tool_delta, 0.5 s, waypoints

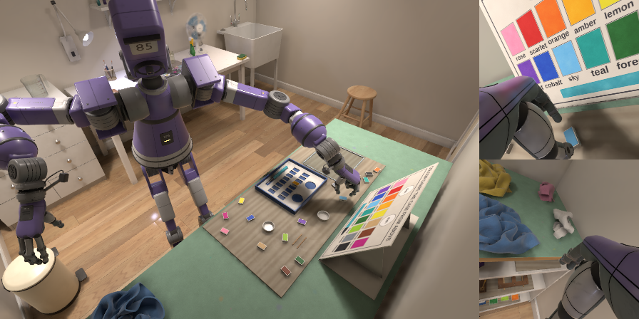R -574 667 421, 0 100 0, 10 0 -100, 96, tips 15 -12 123, 21 106 124, 4 106 125, -13 107 122. L 407 802 710, 0 100 0, -96 0 27, 21, tips 15 -22 124, 15 -71 125, 6 -44 74, -10 -40 66. Base. Camera 854, -2 65 76, 100 3 0

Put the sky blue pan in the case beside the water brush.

R500500500t500500500i500500500r500500500 L499502528500500501501t500500500i499500500m500500500r500500500 B500500500
